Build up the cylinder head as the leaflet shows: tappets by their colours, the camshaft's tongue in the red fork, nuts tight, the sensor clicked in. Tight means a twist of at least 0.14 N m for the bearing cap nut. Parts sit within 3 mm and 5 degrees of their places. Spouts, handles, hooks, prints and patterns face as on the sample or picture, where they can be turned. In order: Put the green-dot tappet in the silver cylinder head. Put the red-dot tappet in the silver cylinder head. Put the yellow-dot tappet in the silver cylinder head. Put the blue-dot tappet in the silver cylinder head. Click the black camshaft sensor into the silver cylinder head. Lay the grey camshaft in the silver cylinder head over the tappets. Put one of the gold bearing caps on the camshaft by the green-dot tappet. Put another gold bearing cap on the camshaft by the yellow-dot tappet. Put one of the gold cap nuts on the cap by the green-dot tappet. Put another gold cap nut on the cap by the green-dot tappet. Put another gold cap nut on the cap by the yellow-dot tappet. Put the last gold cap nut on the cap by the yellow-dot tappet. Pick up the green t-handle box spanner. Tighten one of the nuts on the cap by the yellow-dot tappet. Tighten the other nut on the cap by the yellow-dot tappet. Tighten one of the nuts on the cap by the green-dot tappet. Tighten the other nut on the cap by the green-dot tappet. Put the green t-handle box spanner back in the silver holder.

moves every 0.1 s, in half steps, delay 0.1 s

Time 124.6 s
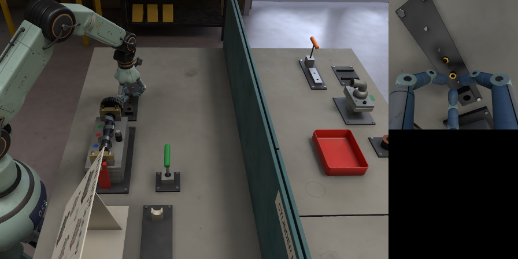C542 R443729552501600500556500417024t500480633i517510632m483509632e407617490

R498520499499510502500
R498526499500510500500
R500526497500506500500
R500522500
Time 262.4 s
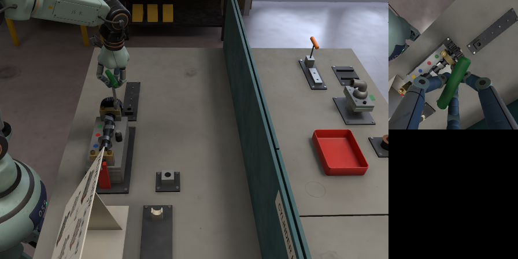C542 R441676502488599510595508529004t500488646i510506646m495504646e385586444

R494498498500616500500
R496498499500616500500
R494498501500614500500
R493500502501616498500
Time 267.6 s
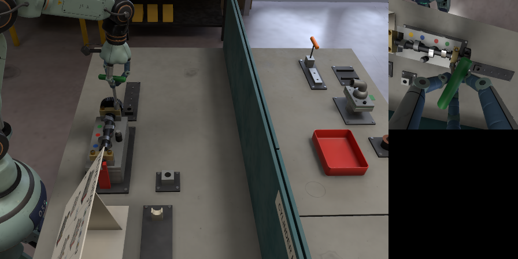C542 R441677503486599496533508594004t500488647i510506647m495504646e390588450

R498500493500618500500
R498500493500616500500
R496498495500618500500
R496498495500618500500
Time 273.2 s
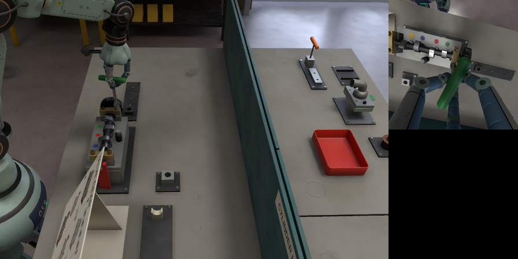C542 R441677503486599497535508593004t500488647i510506647m495504646e389588450

R498500493500616500500
R496498495500616500500
R497498498500616500500
R497500498500616500500
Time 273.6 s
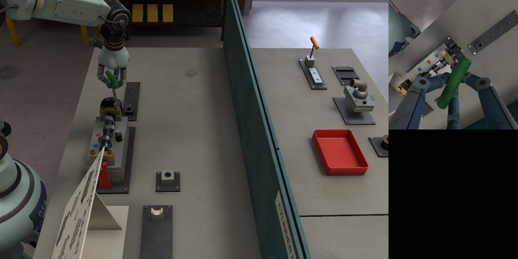C542 R441677502488599509594508533004t500488647i510506647m495504646e385586445

R495498496500614500500
R494498498500616500500
R494500501501616498500
R493498502501618498500
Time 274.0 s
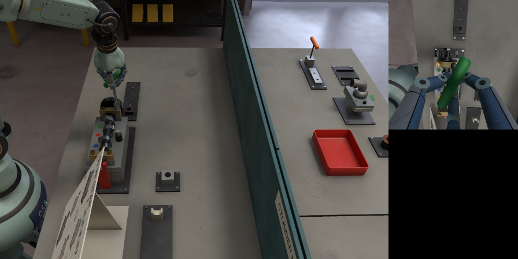C542 R440677502499599515586508449004t500488647i510506647m495504646e379584440

R493498502500618500500
R496500505500616500500
R496500505500616500500
R498498503500608500500
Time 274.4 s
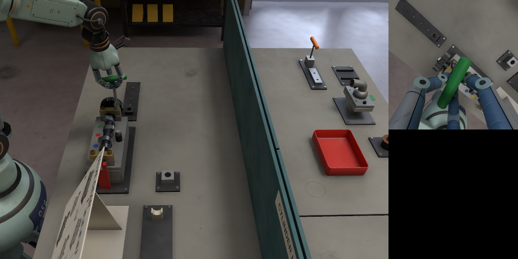C542 R439677502511599510515508401004t500488647i510506647m495504646e376583438

R499488502500570500500
R499482502500518500500
R501486498500456500500
R502494494500406500500t501510495i493491495m502498499
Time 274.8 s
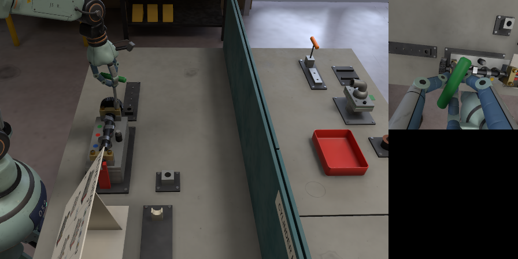C542 R439675503515599503465508407004t500488647i510506647m495504646e377584439

R504498495500386500500t501511494i492490494m503497498
R505500496500384500500t501512493i490489492m504496497
R505500496500384500500t501513493i488487491m505495496
R504500498499382502500t501513493m506495496
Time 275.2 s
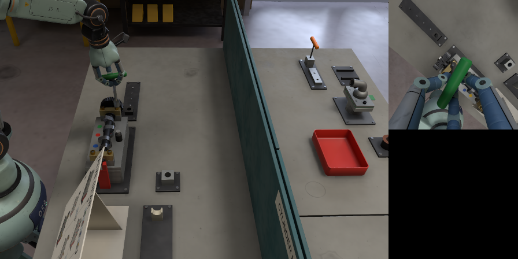C542 R440674502509599512541508409004t500488647i510506647m495504646e376583438

R506498499499382502500t501513493i489488492
R506498502500382500500t501513493m505496497
R506500502502382501500t501513493
R505500504502384501500t501514493
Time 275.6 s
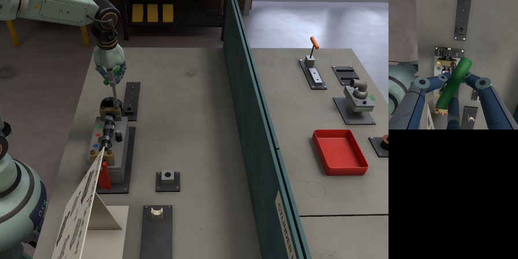C542 R440674502495599514596508474004t500488647i510506647m495504646e380584441

R505500504500384500500
R502500504500384500500t501514493
R501500506500384500500t501514492m504496497
R501500506500382500500t501514492
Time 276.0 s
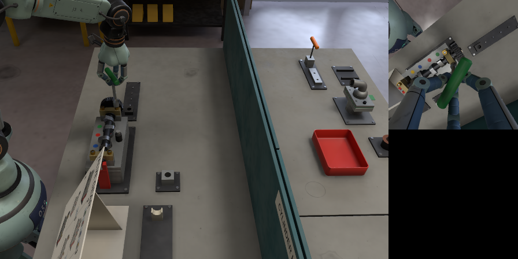C542 R441674502486599506582508557004t500489647i510506647m495504646e386586446

R499500504500382500500t501514492
R496498505500382500500t501513493i489487492
R496498505500382500500
R496500505500382500500
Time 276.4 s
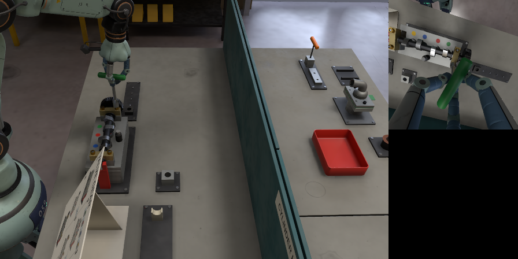C542 R441674503487599493507508599004t500489646i510506647m495504646e389588450

R495500504500384500500
R493498502500382500500
R494498501500386500500
R496498499500384500500
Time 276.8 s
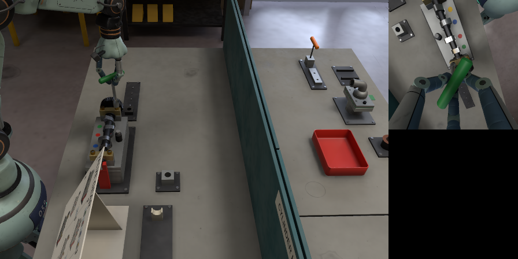C542 R440674504497599485428508569004t500489647i510506647m495504646e387587451

R494498498500384500500
R495500496500390500500
R497498498500432500500
hold
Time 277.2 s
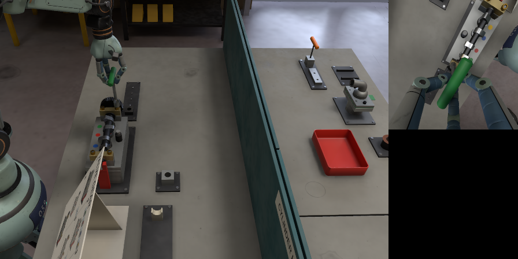C542 R440674503510599488401508490004t500489647i510506647m495504646e382585446

hold
R500500500500500500500
hold
hold
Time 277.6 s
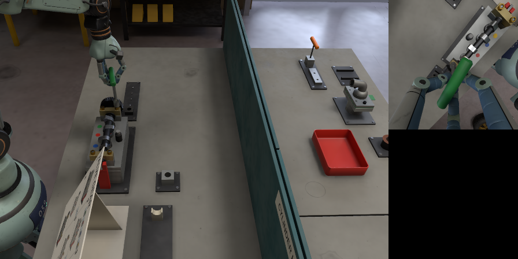C542 R439674503511599490403508479004t500489647i510506647m495504646e382585446

R500502500
R498506499
R500508497
R500508500500508500500
